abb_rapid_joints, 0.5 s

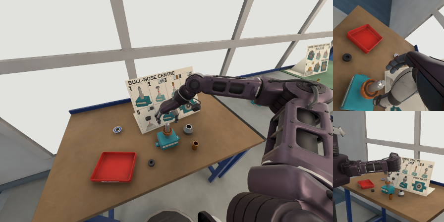R joints 110 64 -108 114 114 -52 -27, 439 -155 164, -1 0 -100, 34 94 0, 59, tips 13 3 105, 20 75 105, 6 75 105, -8 34 56, -18 32 50. Torso joints 618. Base. Camera 129 -32 526, 69 -26 -67, -36 -93 0
MoveAbsJ [110.1,63.6,-108.4,114.1,114.0,-52.5,-27.0], vmax, fine, tool0;
g_MoveTo 58.8;
Set_thumb [12.9,3.5,104.5];
Set_index [19.6,75.2,105.2];
Set_middle [5.8,74.5,105.0];
Set_ring [-8.4,34.0,55.5];
Set_little [-17.9,32.4,49.9];
Set_torso [617.9];
Set_base [0.0,0.0,0.0];

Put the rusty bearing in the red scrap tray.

MoveAbsJ [103.3,63.0,-113.2,114.4,108.3,-43.3,-29.0], vmax, fine, tool0;
Set_thumb [13.0,3.6,104.5];
Set_middle [5.7,74.7,105.0];
Set_ring [-8.4,34.0,55.7];
Set_little [-17.4,32.7,49.4];
Set_base [0.0,0.1,0.0];
